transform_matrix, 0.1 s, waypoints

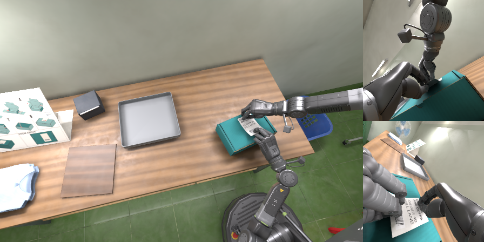R 595 -23 88, 23 27 -93, 60 71 36, 0, tips 15 48 122, 25 53 126, 6 53 125, -10 42 58, -22 41 53. L 503 -23 99, 85 0 -52, -52 0 -85, 0, tips 15 -40 124, 24 -51 125, 7 -52 124, -10 -43 56, -22 -42 51. Base. Camera 342 415 910, 40 -16 -90, -42 -91 -3
right matrix: -0.764 0.602 0.233 0.595 0.646 0.714 0.271 -0.023 -0.003 0.357 -0.934 0.088; gripper: 0.000; thumb: 0.015 0.048 0.122; index: 0.025 0.053 0.126; middle: 0.006 0.053 0.125; ring: -0.010 0.042 0.058; little: -0.022 0.041 0.053
left matrix: -0.002 -0.524 0.852 0.503 -1.000 0.003 -0.001 -0.023 -0.002 -0.852 -0.524 0.099; gripper: 0.000; thumb: 0.015 -0.040 0.124; index: 0.024 -0.051 0.125; middle: 0.007 -0.052 0.124; ring: -0.010 -0.043 0.056; little: -0.022 -0.042 0.051
base: 0.000 0.000 0.000

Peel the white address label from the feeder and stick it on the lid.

right matrix: -0.763 0.607 0.222 0.593 0.646 0.718 0.258 -0.024 -0.003 0.340 -0.940 0.075; thumb: 0.016 0.050 0.121; index: 0.023 0.046 0.124; middle: 0.006 0.048 0.123; ring: -0.010 0.043 0.056; little: -0.022 0.042 0.051
left matrix: -0.003 -0.526 0.850 0.504 -1.000 0.003 -0.001 -0.024 -0.002 -0.850 -0.526 0.099; thumb: 0.017 -0.048 0.122; index: 0.023 -0.047 0.124; middle: 0.006 -0.049 0.123; ring: -0.010 -0.044 0.056; little: -0.021 -0.041 0.052
